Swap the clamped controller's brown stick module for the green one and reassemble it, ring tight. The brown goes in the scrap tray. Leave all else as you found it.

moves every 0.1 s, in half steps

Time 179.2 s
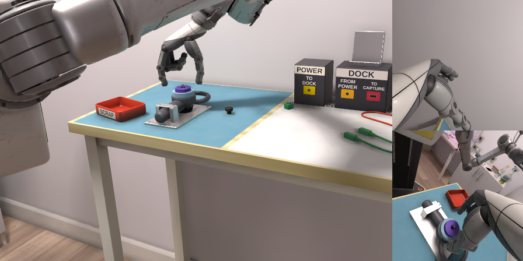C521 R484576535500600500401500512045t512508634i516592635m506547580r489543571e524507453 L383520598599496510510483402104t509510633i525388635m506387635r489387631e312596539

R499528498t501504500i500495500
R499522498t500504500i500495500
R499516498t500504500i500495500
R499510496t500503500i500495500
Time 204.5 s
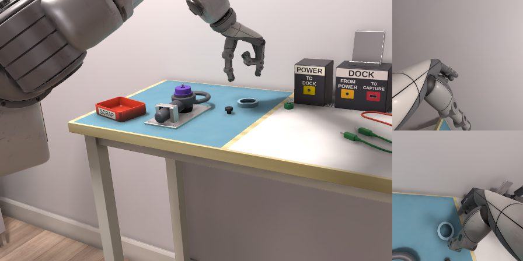C521 R523573541496599511593500536039t512513634i516589635m507547579r489544570e516484451 L383520598599496510509483402104t509510633i525388635m506387635r489387631e312596539

R451448474531500514500m500500501
R434472464538500516500
R420490460544500517500
R417504457547500518500
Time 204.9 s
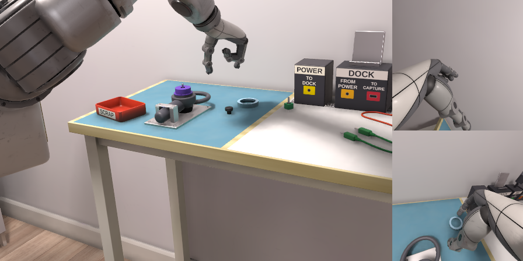C521 R508568535486591538593499536039t512513634i516589635m507547580r489543571e519478439 L383520598599496510509483402104t509510633i525388635m506387635r489387631e312596539

R418514459547500518500
R418528459547500520500
R421536462547500520500
R438532470538500516500e536582502
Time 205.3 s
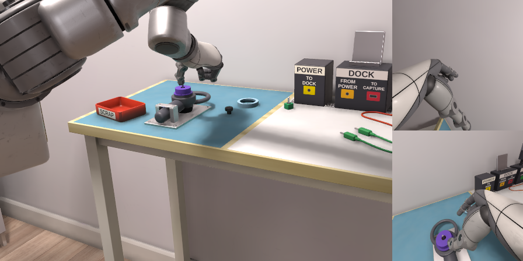C521 R491573528474571565593500537039t512513634i516589635m507547580r489543571e527488433 L383520598599496510509483402104t509510633i525388635m506387635r489387631e312596539

R459522480526500511500
R479512491514500504500
hold
hold
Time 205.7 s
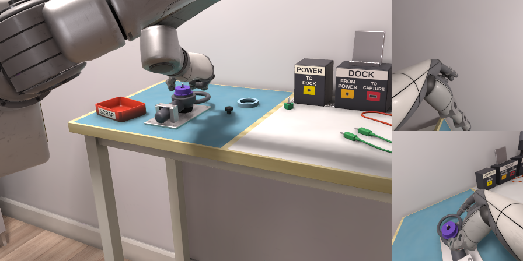C521 R487575527472564571593500537039t512513634i516589635m507547580r489543571e530497434 L383520598599496510510483402104t509510633i525388635m506387635r489387631e312596539

hold
hold
R499502502i500498500
R496508507t501503500i500495500
R494514514i500495500
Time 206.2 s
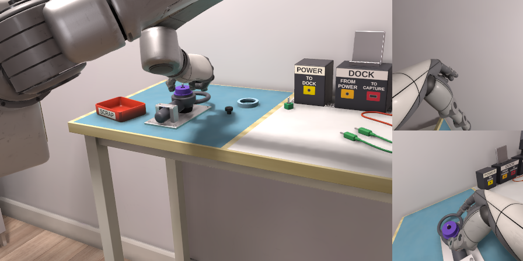C521 R487576529472565571593500536036t513514634i516585635m507547580r489543571e530497435 L383520598599496510510483402104t509510633i525388635m506387635r489387631e312596539

R491518519i500495500
R491518519t500502500i500495500
R494514514i500495500
R494508508t501503500i500495500
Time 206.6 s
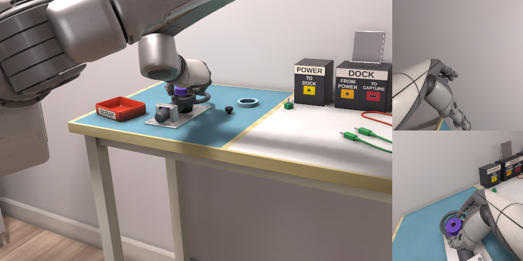C521 R486580533472565571593500537031t513516634i517579635m507547580r489543571e529501440 L383520598599496510510483402104t509510633i525388635m506387635r489387631e312596539

R497504505t501503500i500496500
Rt501504500i500495500
R499500498t501504500i500495500
Rt501504500i500495500
Rt500502500i500497499
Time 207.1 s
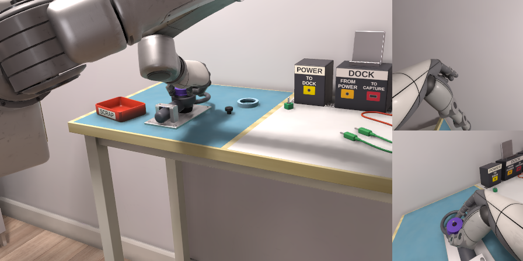C521 R485580533472565571593500537024t514520634i517575636m507547580r489543571e529502441 L383520598599496510510483402104t509510633i525388635m506387635r489387631e312596539

Rt501509499i501491498m500500498r500500498
Rt501515497i502485496m500500496r500500497
Rt501516497i502484496r500500497
Rt501517496i502483495m500500497r500500497
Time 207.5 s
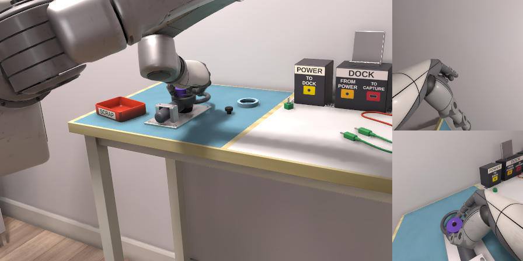C521 R485580533472565571593500536021t514523634i517573635m507547577r489543568e529502441 L383520598599496510510483402104t509510633i525388635m506387635r489387631e312596539

Rt501514497i501485496m500500497r500500497
Rt501512498i501487497m500500497r500500497
R499498498t500506499i500492498m500500497r500501497
R499490498t500508499i501490498m500500497r500501497
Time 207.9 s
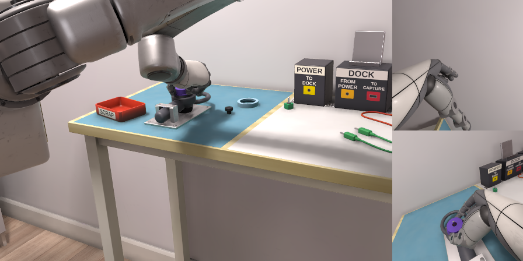C521 R485580533472565571593500536022t514523634i517573635m507547573r489544564e529502441 L383520598599496510510483402104t509510633i525388635m506387635r489387631e312596539

R499480498t500510498i501488497m500500497r500501497
R499466496t500507499i501492498m500500497e492470494
R500456494t500508499m500501498r500501499e492462488
R512456476t500508499r499502499e499464467
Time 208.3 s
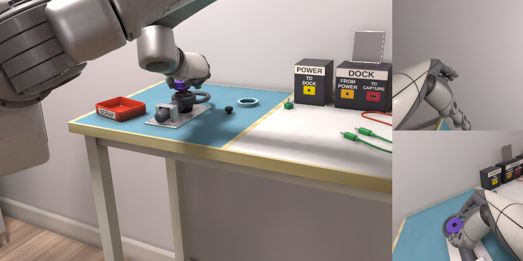C521 R485575533472565571593500536022t514521634i516572635m507548569r489545561e528497440 L383520598599496510510483402104t509510633i525388635m506387635r489387631e312596539

R527464455t500508499i501493499e511470441
R543482430t500509499e520480416
R553498415t500508499e525494397
R554512410t500508499e523508396
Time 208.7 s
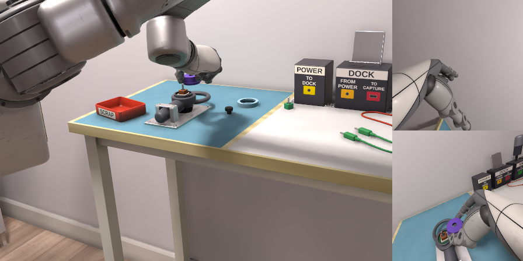C521 R493570520472565571593500536023t514522634i517573636m507548569r488547561e532492423 L383520598599496510509483402104t509510633i525388635m506387635r489387631e312596539

R546522421t500508499e521518405
R532540443t500510499i501491498e517532441
R518554468t500512498i501489497m500500499e517546479
R508564485t500513497i502487496e517558501
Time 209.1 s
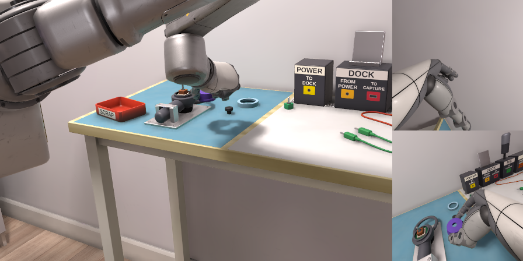C521 R501578508472565571593500537022t514522634i516573635m507548569r488547561e536498409 L383520598599496510510483402104t509510633i525388635m506387635r489387631e312596539

R503566495t500515497i502485496e521580500
R499560496t500510498i501491498e523608479
R499548496t499508499i500494499e520622459
R501530496t500510498i501491498e512594459
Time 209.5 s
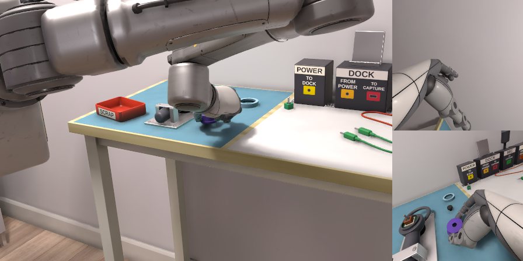C521 R501591508472565571593500537022t514522634i516573635m507548568r488547561e540518406 L383520598599496510509483402104t509510633i525388635m506387635r489387631e312596538

R501514498t500511498i502489497e504556476
R499504498t499510498i501491498
Rt499508499i501492498
Rt499510499i501490498
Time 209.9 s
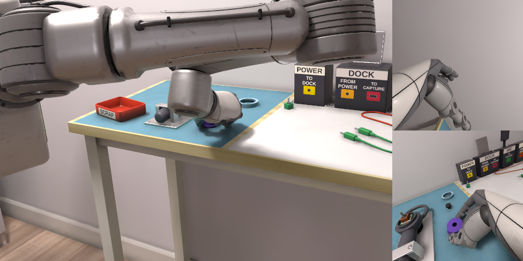C521 R501592508472565571593500536022t514522634i516573635m507548568r488547561e541525402 L383520598599496510510483402104t509510633i525388635m506387635r489387631e312596539

Rt500512498i502488497
R499498498t500514497i502486496
Rt500513497
R499500498t499513497
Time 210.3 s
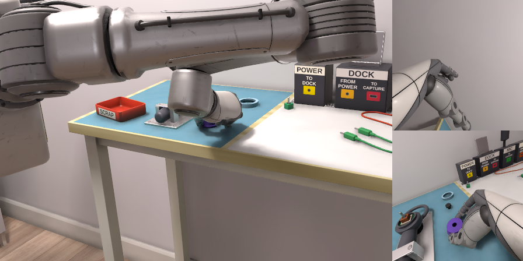C521 R501592508472565571593500537022t514522634i517572635m507548568r488547561e541525402 L383520598599496510510483402104t509510633i525388635m506387635r489387631e312597539

Rt499514498
Rt499514498
R499498498t499514497
Rt499514497
Rt499514497
Rt499514497
Rt499510498i501490498
R499500498t500504499i501497499
R499502498t500499500i500501500
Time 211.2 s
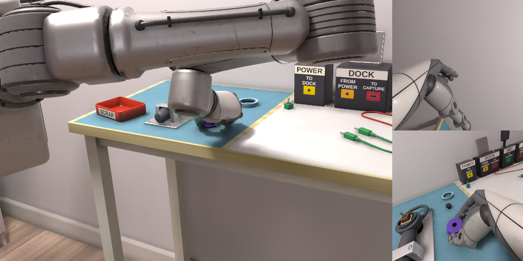C521 R501592508472565571593500537023t514522634i517573635m507548568r488547561e541525402 L383520598599496510510483402104t509510633i525388635m506387635r489387631e312596539

hold
Rt500499500
Rt500499500i500501500
R499500498t499497500i500503500
R500490494t499496500i500503500
